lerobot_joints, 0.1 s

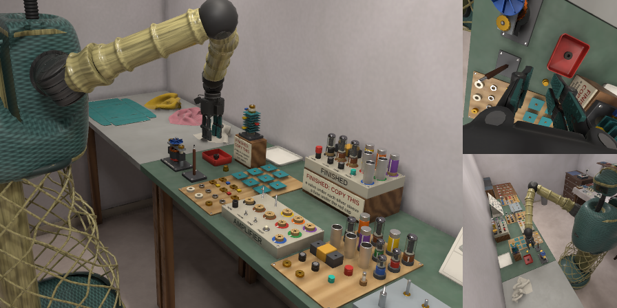R joints 123 39 41 119 103 55 -31, 635 -181 153, -1 1 -100, 99 10 -1, 36. Torso joints 696. Base. Camera -321 -1737 819, 52 77 -38, 83 -55 2
{"j1.pos": 123.1, "j2.pos": 39.2, "j3.pos": 40.7, "j4.pos": 119.1, "j5.pos": 102.7, "j6.pos": 55.3, "j7.pos": -31.1, "grip.pos": 32, "t1.pos": 696.3, "forward.pos": 0.0, "left.pos": 0.0, "turn_left.pos": 0.0}

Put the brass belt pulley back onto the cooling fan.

{"j1.pos": 121.3, "j2.pos": 40.4, "j3.pos": 39.1, "j4.pos": 114.9, "j5.pos": 102.1, "j6.pos": 54.6, "j7.pos": -31.4, "grip.pos": 32, "t1.pos": 696.1, "forward.pos": 0.0, "left.pos": 0.0, "turn_left.pos": 0.0}
